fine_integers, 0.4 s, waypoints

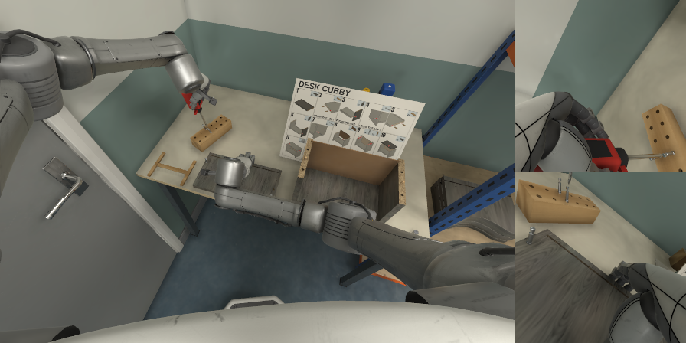R 609 18 806, -3 1 -100, 94 -35 -3, 104, tips 6 -37 116, 25 137 117, 7 136 118, -11 136 115. L 820 147 1009, 18 35 -92, -93 37 -3, 36, tips 14 -24 134, 24 -76 136, 7 -75 135, -10 -73 131. Base. Head -5 56. Camera 128 -5 1572, 55 -5 -83, -9 -100 0
60927,1805,80585,-25575,-17781,258,10370,592,-3718,11606,2492,13706,11674,667,13632,11836,-1060,13590,11545,82044,14722,100889,-15599,22947,2796,3578,1417,-2357,13369,2446,-7605,13557,687,-7505,13481,-989,-7346,13138,0,0,0,-889,9758

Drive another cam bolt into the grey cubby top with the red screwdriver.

60927,1759,80366,-25684,-17841,114,10370,394,-2949,12116,2513,13595,11803,661,13525,11846,-1177,13558,11528,82245,15038,100803,-15673,23063,2712,2034,2917,-7455,10969,2187,-4480,12357,618,-6298,13074,-1008,-6503,12851,0,3,1,-884,9757
